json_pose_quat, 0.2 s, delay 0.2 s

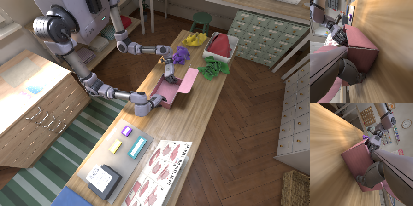R 500 -142 826, 45 24 -86, -10 97 23, 7, tips 15 37 123, 22 60 123, 5 58 124, -12 58 121, -31 60 109. L 525 83 819, 62 -8 -78, 11 99 -1, 4, tips 13 -38 123, 21 -57 123, 5 -57 125, -12 -58 121, -30 -57 110. Base. Camera 643 -594 1669, -19 46 -87, 94 35 -2
{"right": {"position": [0.500, -0.142, 0.826], "rotation": [0.239, -0.020, 0.963, 0.122], "gripper": 0.007, "thumb": [0.015, 0.037, 0.123], "index": [0.022, 0.060, 0.123], "middle": [0.005, 0.058, 0.124], "ring": [-0.012, 0.058, 0.121], "little": [-0.031, 0.060, 0.109]}, "left": {"position": [0.525, 0.083, 0.819], "rotation": [0.329, 0.050, 0.943, -0.024], "gripper": 0.004, "thumb": [0.013, -0.038, 0.123], "index": [0.021, -0.057, 0.123], "middle": [0.005, -0.057, 0.125], "ring": [-0.012, -0.058, 0.121], "little": [-0.030, -0.057, 0.110]}, "base": [0.000, 0.000, 0.000]}

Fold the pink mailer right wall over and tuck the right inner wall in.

{"right": {"position": [0.499, -0.139, 0.821], "rotation": [0.309, 0.023, 0.943, 0.122], "gripper": 0.000, "thumb": [0.019, 0.061, 0.113], "index": [0.021, 0.053, 0.121], "middle": [0.005, 0.054, 0.122], "ring": [-0.012, 0.055, 0.120], "little": [-0.031, 0.059, 0.109]}, "left": {"position": [0.524, 0.083, 0.815], "rotation": [0.327, 0.049, 0.943, -0.025], "gripper": 0.000, "thumb": [0.018, -0.062, 0.112], "index": [0.020, -0.047, 0.120], "middle": [0.005, -0.051, 0.122], "ring": [-0.012, -0.054, 0.119], "little": [-0.027, -0.055, 0.108]}}
